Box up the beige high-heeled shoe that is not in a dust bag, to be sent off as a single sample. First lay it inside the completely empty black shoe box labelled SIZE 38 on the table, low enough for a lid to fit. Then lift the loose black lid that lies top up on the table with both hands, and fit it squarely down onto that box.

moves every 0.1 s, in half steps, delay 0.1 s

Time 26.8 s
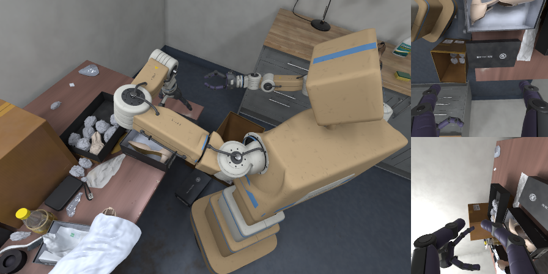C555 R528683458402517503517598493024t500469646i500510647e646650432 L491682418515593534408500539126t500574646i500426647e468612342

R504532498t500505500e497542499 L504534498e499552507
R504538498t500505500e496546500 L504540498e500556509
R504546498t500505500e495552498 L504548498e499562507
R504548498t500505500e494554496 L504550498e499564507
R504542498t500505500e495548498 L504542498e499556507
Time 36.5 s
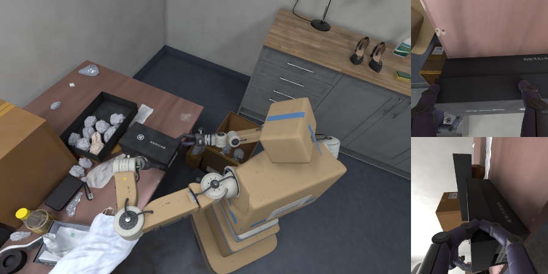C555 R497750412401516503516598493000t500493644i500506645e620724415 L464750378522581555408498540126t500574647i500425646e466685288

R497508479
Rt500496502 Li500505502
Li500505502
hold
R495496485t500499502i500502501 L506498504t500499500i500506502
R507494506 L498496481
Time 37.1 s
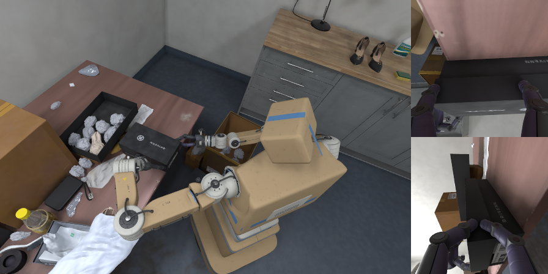C555 R497752412401516503516598492004t500489646i500509646e620724415 L463750377523580555408499540126t500574646i500425646e466685287

R520490530 L489492457e518508466
R536474545t500501500i500501500 L494478442t500501500i500501500e524510456
R544460539t500497499i500504500 L502460442i500497499
R546454534t500485499i500516500 L509454446i500496499
R544456531t500474499i500527500 L509456448
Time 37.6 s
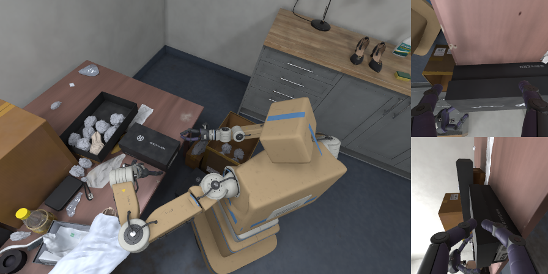C555 R505745421401516501516598493016t500483647i500515647e630720425 L462744365521580556408498538126t500574646i500427647e472687276

R528470518t500468499i500535499 L507470466
Rt500464499i500538499
Rt500463499i500539499
hold
R504496498t500489500
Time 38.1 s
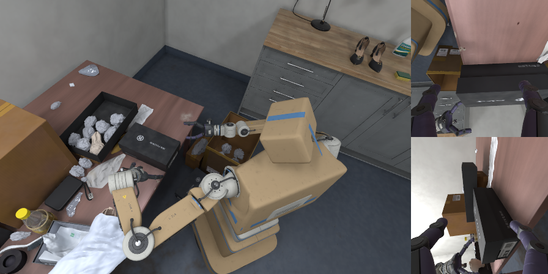C555 R509742423401516501516598493125t500428646i500570647e633718428 L463741360522580556408498538126t500575646i500426647e474687274

Rt500497500
Rt500499500
hold
hold
hold
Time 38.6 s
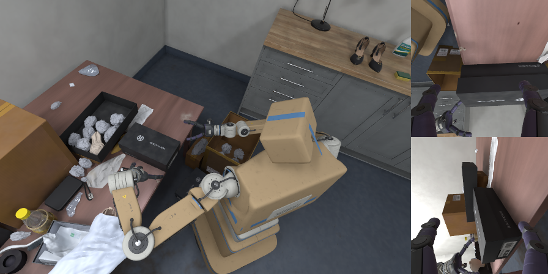C555 R509742423401516501516598493126t500425646i500574646e633718428 L463741360522580556408498539126t500575646i500426647e474687274

hold
hold
hold
hold
hold
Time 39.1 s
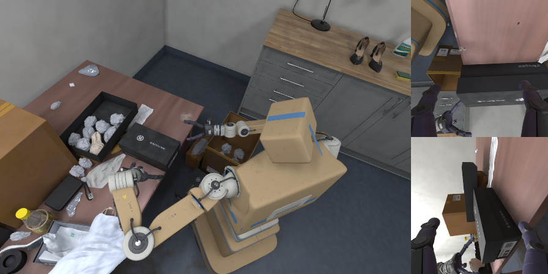C555 R509742423401516501516598493126t500425646i500574646e633718428 L463741360522580556408498539126t500575646i500426647e474687274

hold
hold
hold
hold
hold
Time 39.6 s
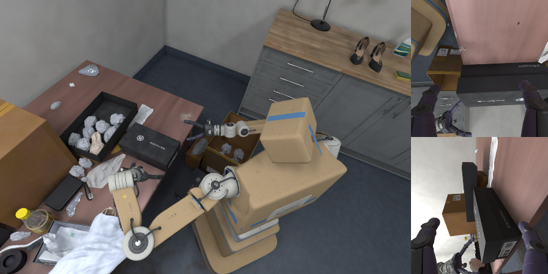C555 R509742423401516501516598493126t500425646i500574646e633718428 L463741360522580556408498539126t500575646i500426647e474687274

done
